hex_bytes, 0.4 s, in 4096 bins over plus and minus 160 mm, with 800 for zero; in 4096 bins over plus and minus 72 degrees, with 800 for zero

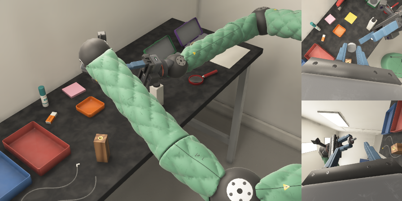R -106 699 993, -85 -17 -51, -28 95 15, 72. L -160 676 958, -1 78 62, 96 18 -21, 29. Camera 986, -2 63 78, 100 3 0

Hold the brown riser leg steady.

68797487670F8286AA5915037E194177E657806FEC
